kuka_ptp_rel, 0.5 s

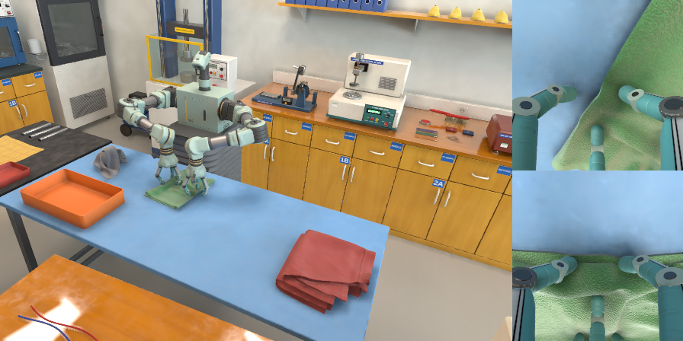R joints 97 2 -103 88 -108 88 93, 467 84 20, 1 6 -100, -83 56 2, 58, tips 0 -36 147, 32 18 147, -33 19 146. L joints 101 47 -109 107 -112 91 -3, 479 243 19, 0 -2 -100, 83 -56 1, 58, tips 0 37 147, 31 -18 147, -33 -19 146. Torso joints 247. Base. Camera 1631 1059 940, -79 -35 -50, -44 90 5

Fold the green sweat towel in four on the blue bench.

R: PTP_REL {A1 -0.08, A2 -0.61, A3 0.03, A4 -0.75, A5 0.07, A6 0.05, A7 -0.16}
R: GRIP(40.4)
R: SET_thumb({thumb_x 0.0, thumb_y 8.0, thumb_z -0.1})
R: SET_index({index_x -5.8, index_y -3.4, index_z -0.1})
R: SET_middle({middle_x 4.0, middle_y -2.1, middle_z 0.1})
L: PTP_REL {A1 -0.10, A2 -0.49, A3 0.19, A4 0.19, A5 -0.06, A6 0.04, A7 0.69}
L: GRIP(39.9)
L: SET_thumb({thumb_x 0.0, thumb_y -7.0, thumb_z -0.1})
L: SET_index({index_x -7.5, index_y 4.4, index_z 0.0})
L: SET_middle({middle_x 5.8, middle_y 3.1, middle_z -0.2})
